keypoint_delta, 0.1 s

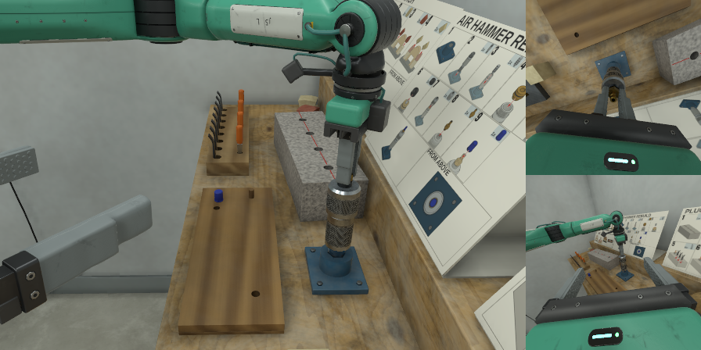R -126 146 244, 56 7 83, 83 0 -56, 110. L 129 303 565, -1 100 0, 47 0 88, 18. Base. Camera 498, 1 48 88, 100 -1 0

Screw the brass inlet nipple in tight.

L500500500506500511494500488 B500500500
